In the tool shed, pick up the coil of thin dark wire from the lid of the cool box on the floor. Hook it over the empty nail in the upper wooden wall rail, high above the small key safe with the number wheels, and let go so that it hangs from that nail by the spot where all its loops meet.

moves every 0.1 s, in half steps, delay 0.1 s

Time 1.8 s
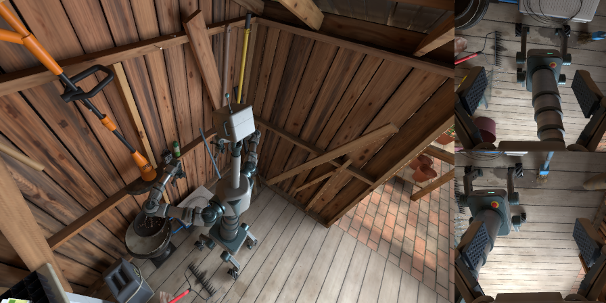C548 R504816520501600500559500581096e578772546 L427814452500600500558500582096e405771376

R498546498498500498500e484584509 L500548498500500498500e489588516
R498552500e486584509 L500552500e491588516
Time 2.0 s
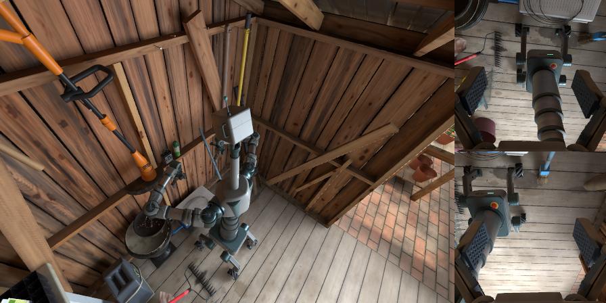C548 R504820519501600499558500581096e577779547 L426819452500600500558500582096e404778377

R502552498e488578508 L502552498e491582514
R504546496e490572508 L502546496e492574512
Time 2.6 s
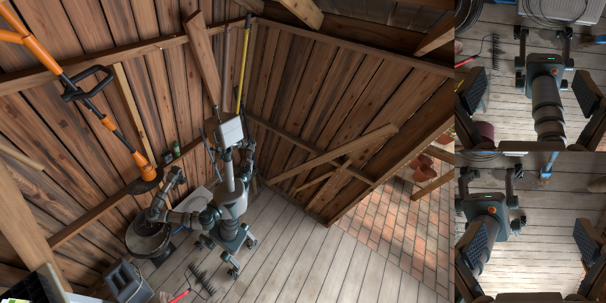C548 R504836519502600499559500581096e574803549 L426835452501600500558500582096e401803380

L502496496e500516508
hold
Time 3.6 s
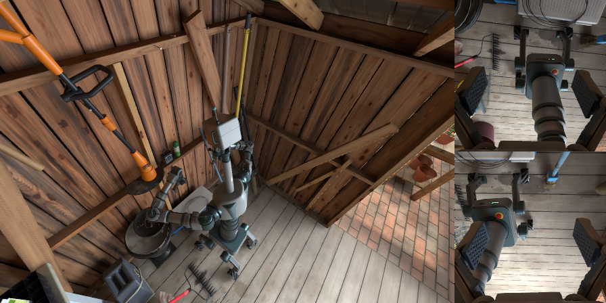C548 R497842521498600496563505578096e569811550 L426835452501600499558500582096e401808382

R389620526488530510500e438580492
R385658526490534508500e437594482
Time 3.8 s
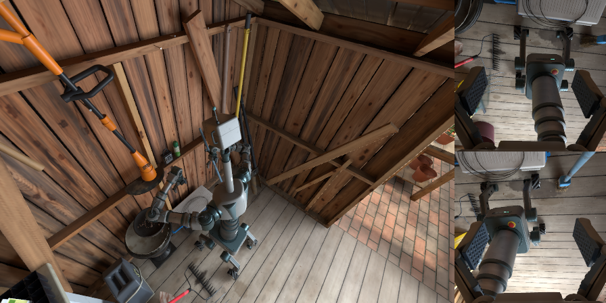C548 R482857525494599489572512568096e560822549 L426835452501600499558500582096e401808382

R395694518494534506500e437608470
R418722507500532502500e446616454
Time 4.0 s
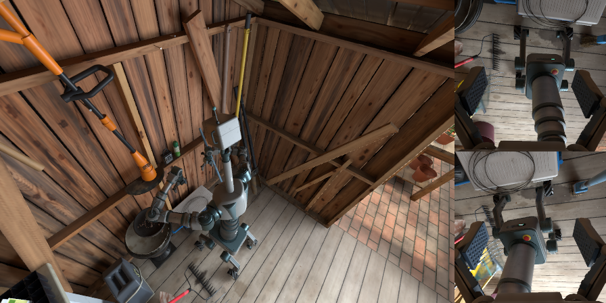C548 R473871527492599487578514561096e556827548 L426835452501600499558500582096e401808382

R446744492506530498500e456622440
R479750471510524496500e467620427
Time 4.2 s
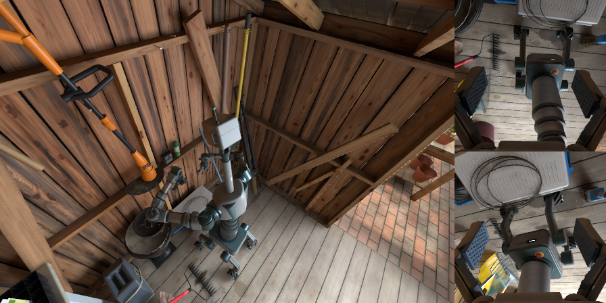C548 R464903527492599488586513549096e547846540 L426835452501600499558500582096e401808382

R510742452512518494500e479614419
R532720441512512494500e489600416
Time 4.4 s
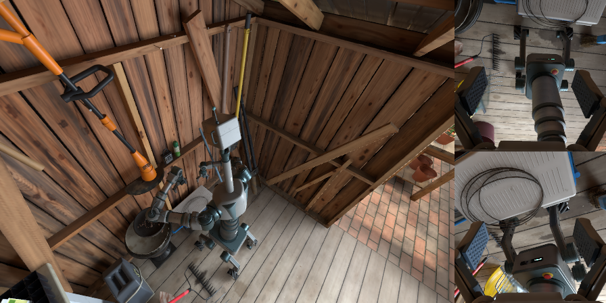C548 R464924524494599491589509545096e546852536 L426835452501600499558500582096e401808382

R547686434512504494500e497582418
R551644436512500494500e501564428
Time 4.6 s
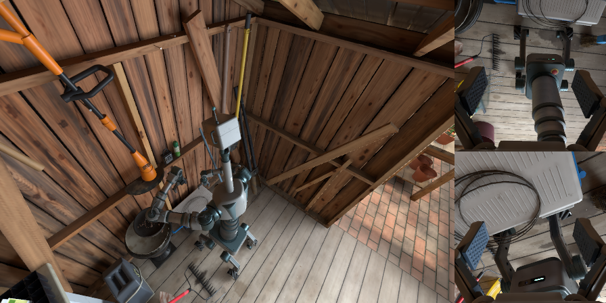C548 R468947517497600495591505542096e544863527 L426835452501600499558500582096e401808382

R544604446508498496500e502546444
R529562463506498498500e501528464
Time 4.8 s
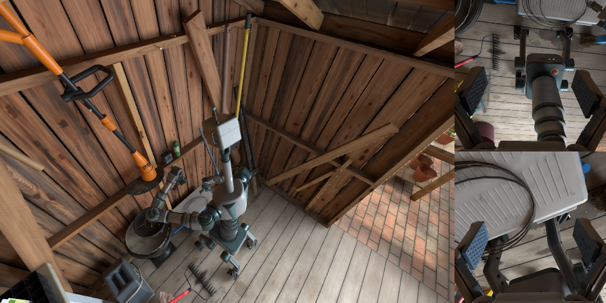C548 R474963509500600499590501543096e545872517 L426835452501600499558500582096e401808382

R515524483e499512482
R506504494e498504494
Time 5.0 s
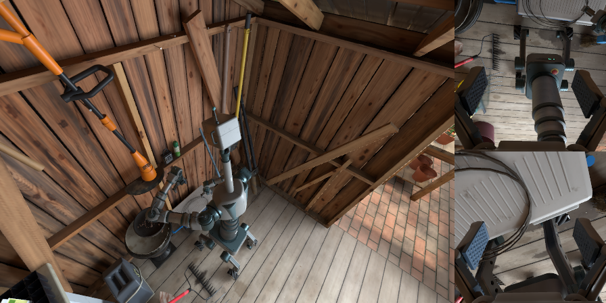C548 R475966507500600500590500543096e545873515 L426835452501600499558500582096e401808382

R502498500500500500500
hold
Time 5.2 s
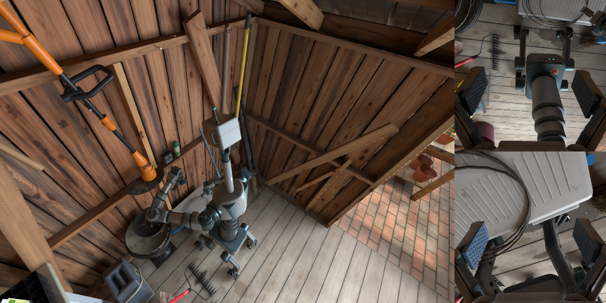C548 R476967507500600500590500543096e545874515 L426835452501600500558500582096e401808382

hold
hold
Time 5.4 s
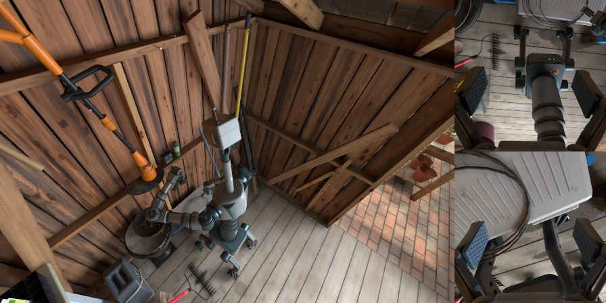C548 R476967507500600500590500543096e545874515 L426835452501600499558500582096e401808382

hold
R502494498
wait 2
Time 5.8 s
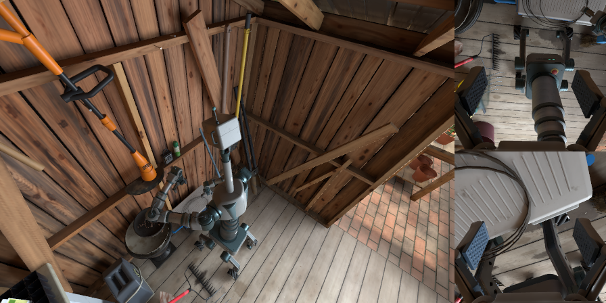C548 R476966507500600500590500543096e545874515 L426836452501600499558500582096e401808382

R500512498500500500479
R498530496500500500460
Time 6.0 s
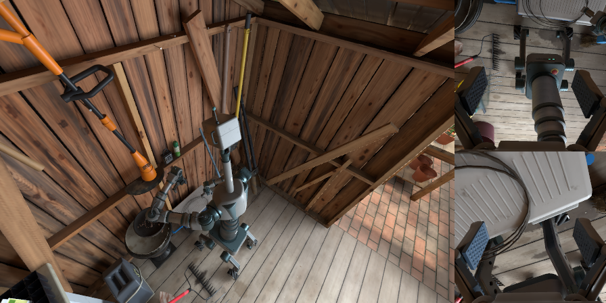C548 R476966507500600500590500543096e545874514 L426835452501600500558500582096e401808382

R496550492500502500460
R496562492500502500460
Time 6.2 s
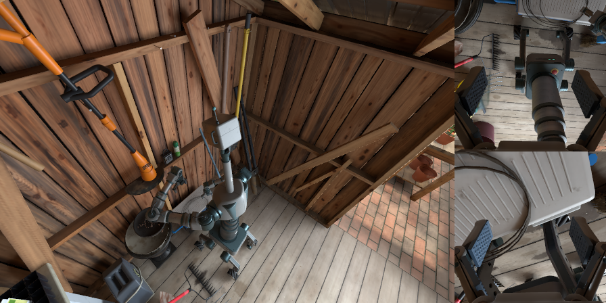C548 R476970507500600500590500543082e544875513 L426835452501600499558500582096e401808382

R496558494500500500466
R498542496
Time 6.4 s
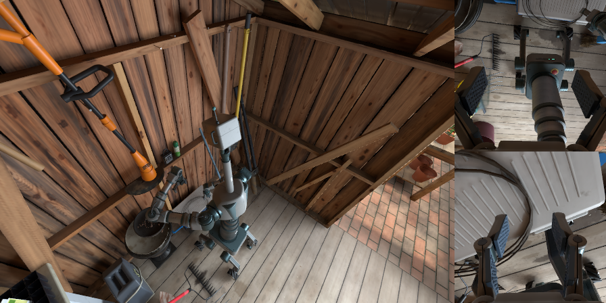C548 R475977506501600500591500542042e540877509 L426835452501600499558500582096e401808382

R500526498
R502514500
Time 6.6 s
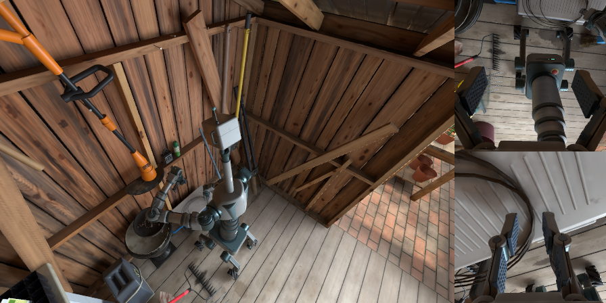C548 R475983506501600499590500543029e536878505 L426835452501600500558500582096e401808382

R500504500
hold
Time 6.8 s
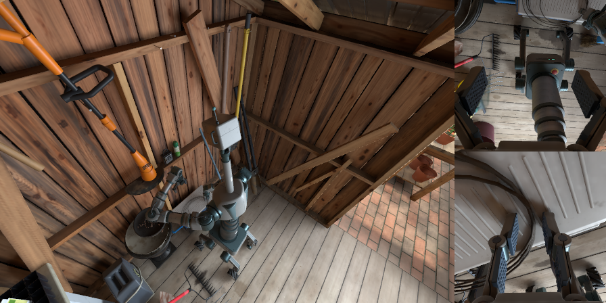C548 R475984506501600500591500543029e536878505 L426835452501600500558500582096e401808382

hold
hold
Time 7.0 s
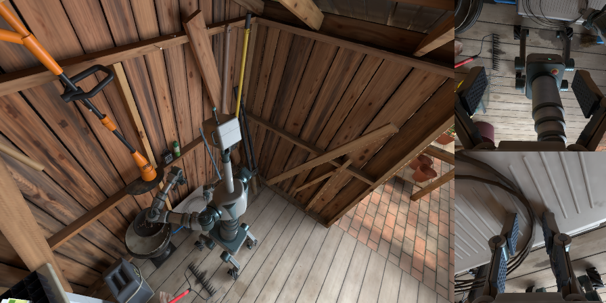C548 R475984506501600500591499543029e536878504 L426835452501600500558500582096e401808382

R502500500500500502490
R502498500500500502490
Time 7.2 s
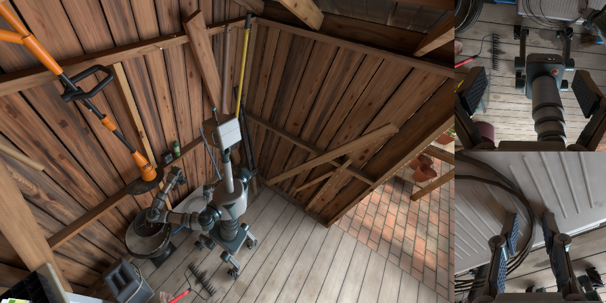C548 R475984506501600500591500543028e536878505 L426836452501600500558500582096e401808382

R500498500500500502490
R498498498500500502481
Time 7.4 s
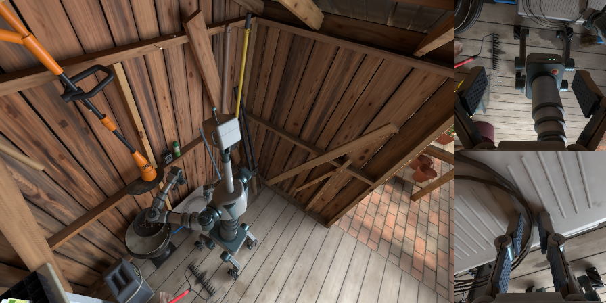C548 R475984506501600500591500542019e536878505 L426836452501600500558500582096e401808382

hold
hold
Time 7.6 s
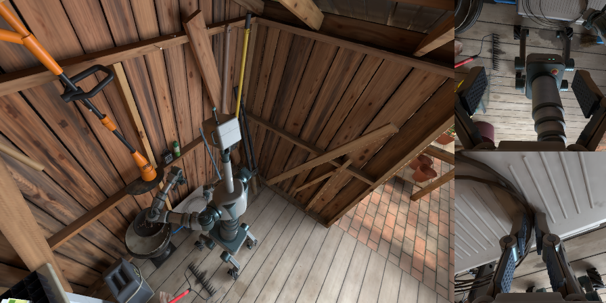C548 R475984506500600500591500542008e536878505 L426836452501600500558500582096e401808382

hold
R502498500500500500500
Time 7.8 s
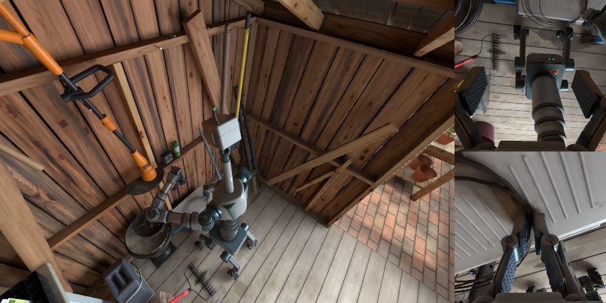C548 R475984506500600500591500542007e536878505 L426835452501600500558500582096e401808382

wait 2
R498488504502496498500
R492474508506490494500
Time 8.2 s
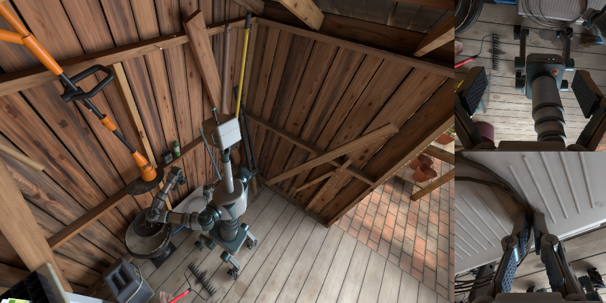C548 R475984506501600500591499542007e536878505 L426835452501600500558500582096e401808382

R483454515510482490500
R479440519513476486500
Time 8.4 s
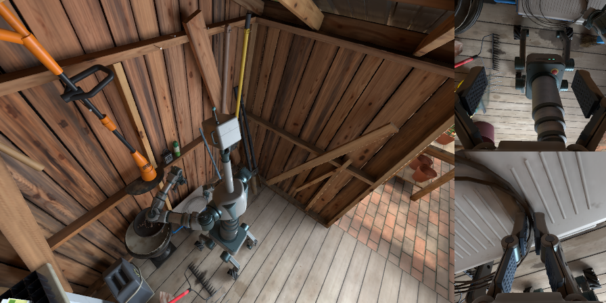C548 R474982507502600502589497545007e535878506 L426836452501600499558500582096e401808382

R473432523517472485500
R473430523519472485500e461474523
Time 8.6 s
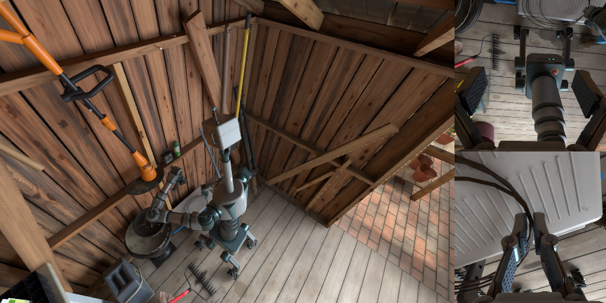C548 R472976509507599508584490553007e534876508 L426835452501600500558500582096e401808382

R473428523519472485500
R475428525521472485500
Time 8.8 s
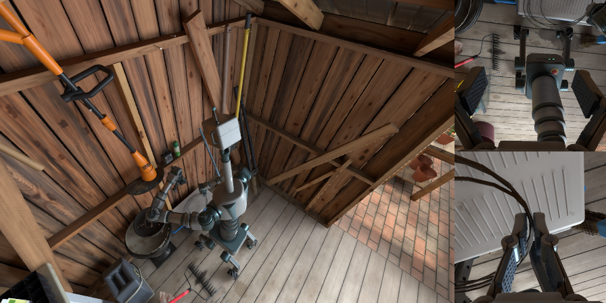C548 R469969511511598516577481561007e530873510 L426835452501600500558500582096e401808382

R475432521521472487500
R477434521520472489500
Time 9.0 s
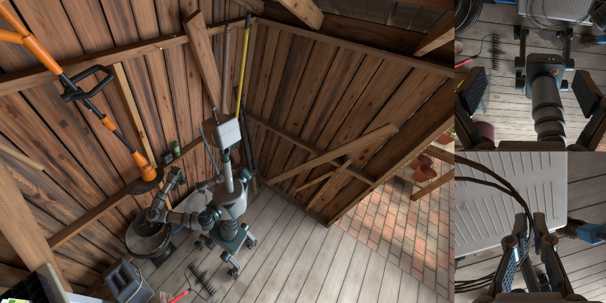C548 R465959515515595527567470568007e525869513 L426836452501600499558500582096e401808382

R477434521522470491500
R479434521522470491500
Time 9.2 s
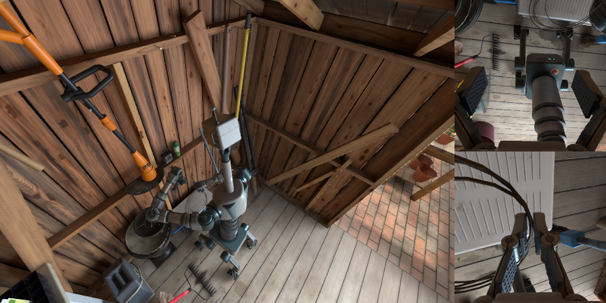C548 R462952517516592536558462572007e523867515 L426836452501600499558500582096e401808382

R479436519524472493500
R481440519524472495500
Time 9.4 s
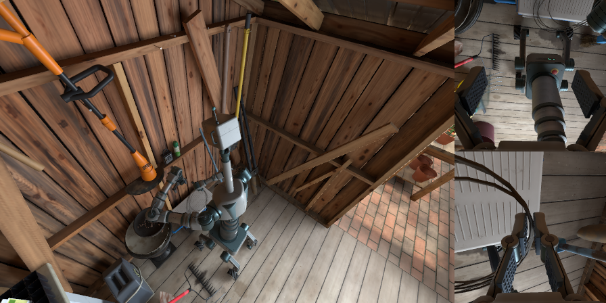C548 R460946519514588546548453575007e522865517 L426836452501600500558500582096e401808382

R481442519524472495500e483476519
R481442521524472495500e483474519
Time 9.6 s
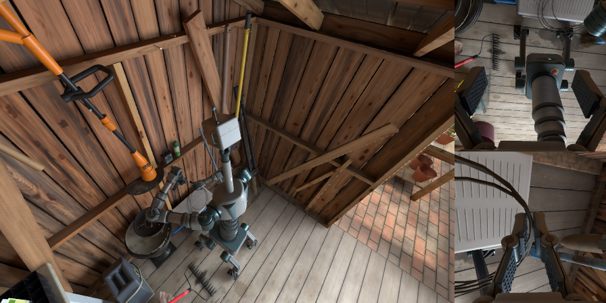C548 R458941521511584553541448575007e521864518 L426836452501600500558500582096e401808382

R483442519524472497500e489476518
R483444517524472499500
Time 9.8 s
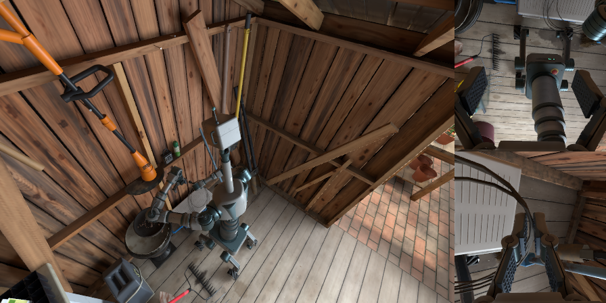C548 R456935523506579561532440574007e520861520 L426836452501600499558500582096e401808382

R485448515524472501500
R485450517524470503500
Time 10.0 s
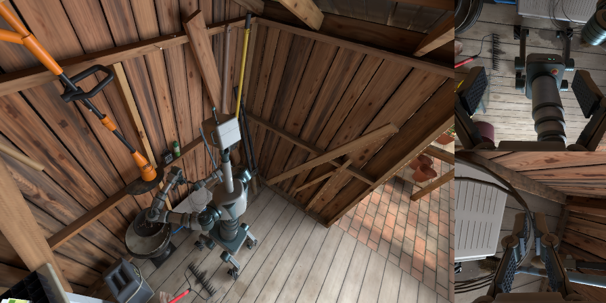C548 R454928526497571570522432570007e520858523 L426835452501600500558500582096e401808382

R487454516524470503500
R487454516524472505500
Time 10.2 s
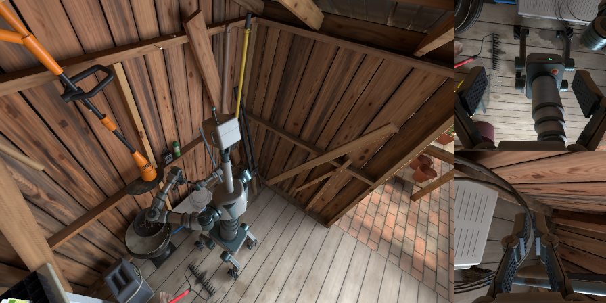C548 R452923527488564576515426565007e520855526 L426836452501600500558500582096e401808382

R489456516524472507500
R489458514524472507500e507476522
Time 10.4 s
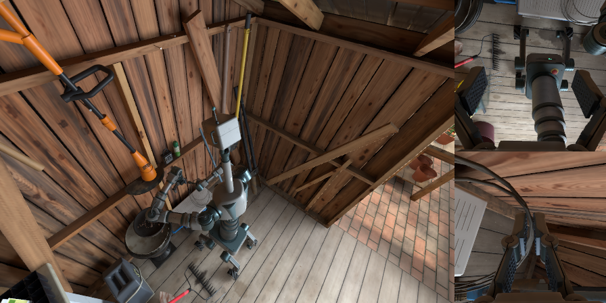C548 R451920529481559579511422561007e521854527 L426836452501600500558500582096e401808382

R492462512524472509500e507476522
R490462512524470509500
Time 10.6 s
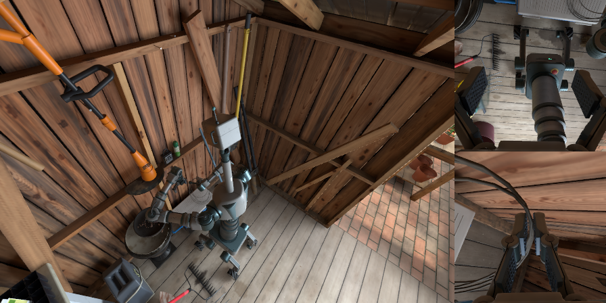C548 R450915530471551581507417555007e522852529 L426836452501600500558500582096e401808382

R492464512522470511500
R496466510522472513500
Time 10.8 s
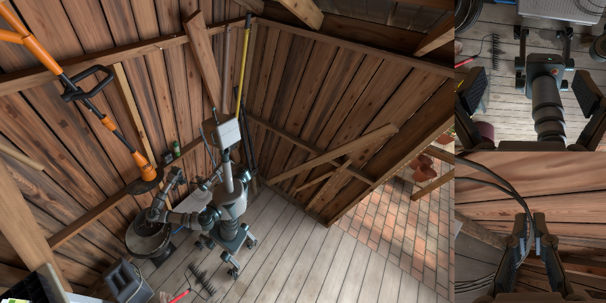C548 R448912532460542581504412548007e523849532 L426836452501600500558500582096e401808382

R498470508520472513500
R498474508518474513500
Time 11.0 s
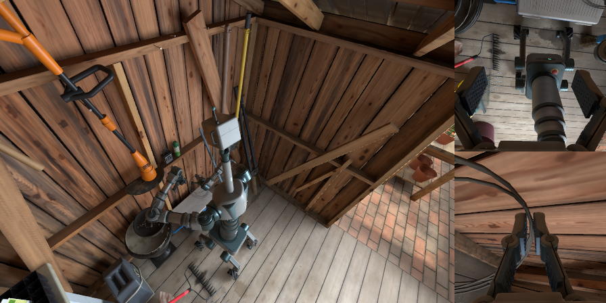C548 R448908533447532579504408539007e527847535 L426835452501600500558500582096e401808382

R498480504514480509500
R500486502510486506500
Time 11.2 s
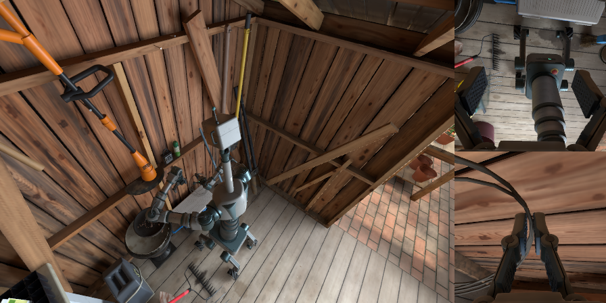C548 R447906534440526576504407535007e528846536 L426835452501600500558500582096e401808382

R500490500
hold
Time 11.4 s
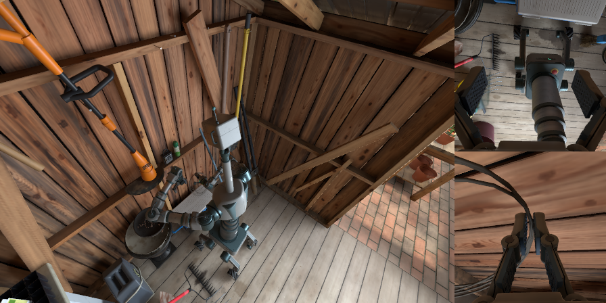C548 R447904534435521573505405532007e530845537 L426836452501600499558500582096e401808382

hold
hold
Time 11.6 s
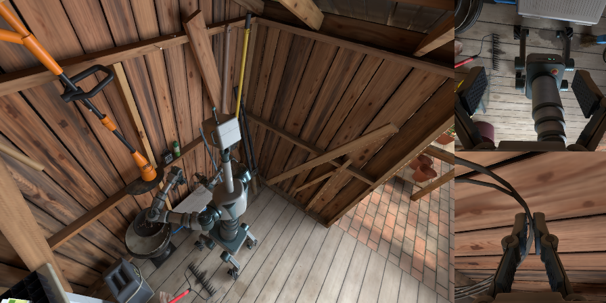C548 R447904534435521573505405532007e530845537 L426835452501600499558500582096e401808382

R502494498 L502496498
R500488500e506500496 L502490498500500502500e502496502
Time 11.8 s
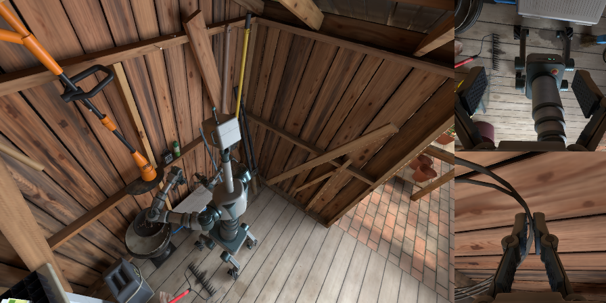C548 R447904534435521573505405532007e530845537 L426836452501600499558500582096e401808382

R500480500e518500493 L502480498e504488502
R502472500e522498489 L502472498e506480500
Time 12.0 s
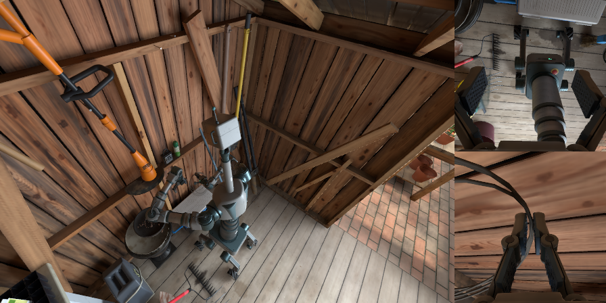C548 R447903534435521573505405532007e532845537 L426834452500600499558500582096e401806382

R502466498e523490487 L502468498502500500500e506474498
R500460498e521482485 L502462498e508466496
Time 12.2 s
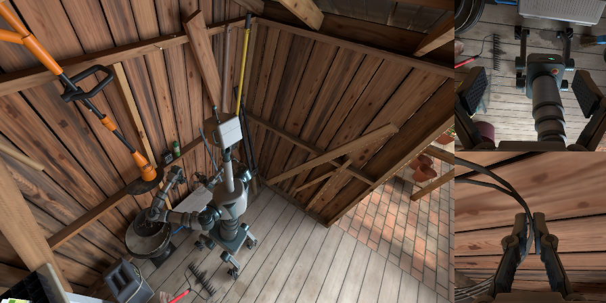C548 R447901534435521573505405532007e533845536 L426832452500600499558501582096e401805382

R502454500502500500500e521476485 L502456498e510460498
R502448500e521472487 L502448498e510454500
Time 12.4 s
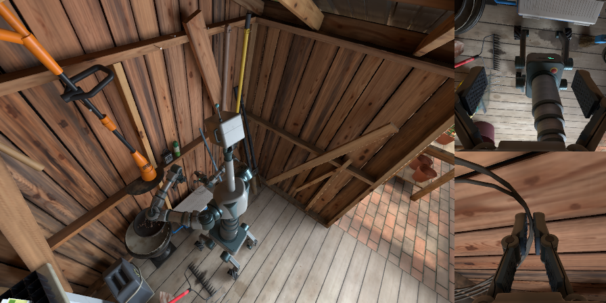C548 R447897534435521573505405532007e536843535 L426828452500600500558500582096e402801381

R502444498e520470489 L502444498e508452500
R502448498e516470489 L502448498e508456500
